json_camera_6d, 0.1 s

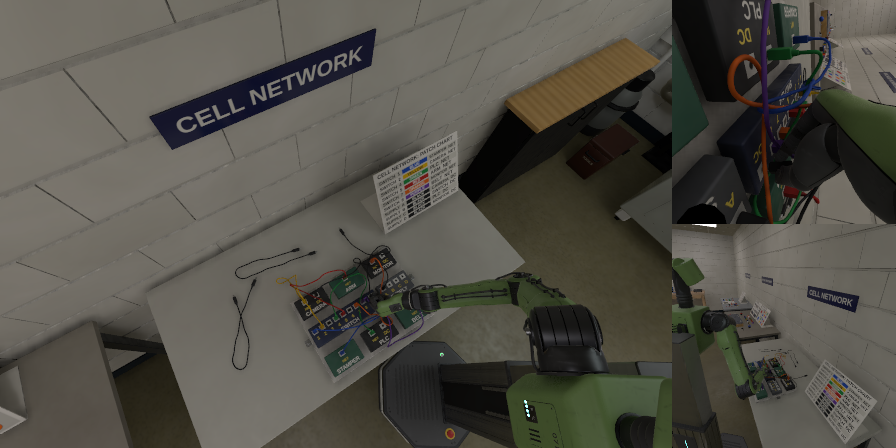R 139 280 1196, -52 -22 83, -75 58 -32, 0, tips 9 35 125, 16 55 126, 7 45 63, -10 43 57. Base. Camera 2116, 2 -42 -91
{"arm": {"position": [0.139, 0.280, 1.196], "rotation": [0.403, 0.787, 0.467, -0.754, 0.575, -0.317], "gripper": 0.000, "thumb": [0.009, 0.035, 0.125], "index": [0.016, 0.055, 0.126], "middle": [0.007, 0.045, 0.063], "ring": [-0.010, 0.043, 0.057]}, "base": [0.000, 0.000, 0.000]}

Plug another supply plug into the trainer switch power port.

{"arm": {"position": [0.140, 0.280, 1.199], "rotation": [0.409, 0.786, 0.463, -0.752, 0.578, -0.316], "gripper": 0.000, "thumb": [0.017, 0.055, 0.119], "index": [0.019, 0.037, 0.119], "middle": [0.007, 0.045, 0.063], "ring": [-0.010, 0.044, 0.056]}, "base": [0.000, 0.000, 0.000]}
